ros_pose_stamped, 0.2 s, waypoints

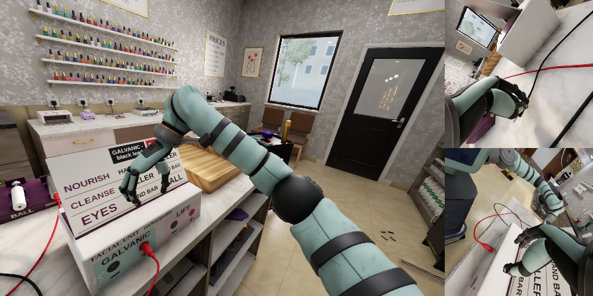R 556 -17 1046, 1 -4 -100, -35 94 -4, 43, tips 12 11 105, 21 67 105, 5 68 105. L 576 298 915, 14 2 -99, -62 78 -8, 0, tips 16 -38 102, 23 -41 103, 3 -50 107. Base. Camera 234 -33 1281, 86 -37 -36, -36 -93 10
right_pose: {position: {x: 0.5561, y: -0.0169, z: 1.0461}, orientation: {x: -0.176, y: 0.984, z: -0.020, w: 0.002}}
right_gripper: {position: 0.0434}
right_thumb: {thumb_x: 0.0123, thumb_y: 0.0115, thumb_z: 0.1046}
right_index: {index_x: 0.0205, index_y: 0.0673, index_z: 0.1053}
right_middle: {middle_x: 0.0054, middle_y: 0.0677, middle_z: 0.1053}
left_pose: {position: {x: 0.5763, y: 0.2982, z: 0.9155}, orientation: {x: -0.331, y: 0.941, z: -0.016, w: 0.071}}
left_gripper: {position: 0.0000}
left_thumb: {thumb_x: 0.0164, thumb_y: -0.0375, thumb_z: 0.1021}
left_index: {index_x: 0.0226, index_y: -0.0411, index_z: 0.1032}
left_middle: {middle_x: 0.0035, middle_y: -0.0500, middle_z: 0.1066}
base: {forward: 0.0000, left: 0.0000, turn_left: 0.000}

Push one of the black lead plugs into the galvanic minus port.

right_pose: {position: {x: 0.5560, y: -0.0172, z: 1.0461}, orientation: {x: -0.176, y: 0.984, z: -0.020, w: 0.002}}
right_gripper: {position: 0.0437}
right_thumb: {thumb_x: 0.0124, thumb_y: 0.0112, thumb_z: 0.1046}
right_index: {index_x: 0.0203, index_y: 0.0671, index_z: 0.1055}
right_middle: {middle_x: 0.0058, middle_y: 0.0672, middle_z: 0.1058}
left_pose: {position: {x: 0.5762, y: 0.2985, z: 0.9101}, orientation: {x: -0.331, y: 0.941, z: -0.016, w: 0.072}}
left_thumb: {thumb_x: 0.0192, thumb_y: -0.0595, thumb_z: 0.0897}
left_index: {index_x: 0.0170, index_y: -0.0322, index_z: 0.0985}
left_middle: {middle_x: 0.0041, middle_y: -0.0385, middle_z: 0.1011}
base: {forward: 0.0001, left: -0.0002, turn_left: 0.000}
